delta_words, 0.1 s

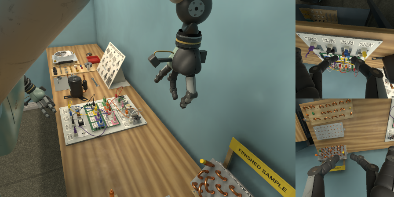R 101 285 466, 0 100 0, -38 0 93, 27, tips 0 -23 145, 23 103 129, 0 21 147, -23 103 129. L -531 684 969, 54 83 17, -40 7 92, 33, tips 0 26 145, 23 -103 128, 0 -25 146, -23 -103 128. Base. Camera 807, 3 53 85, 100 -5 0

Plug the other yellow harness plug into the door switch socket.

done
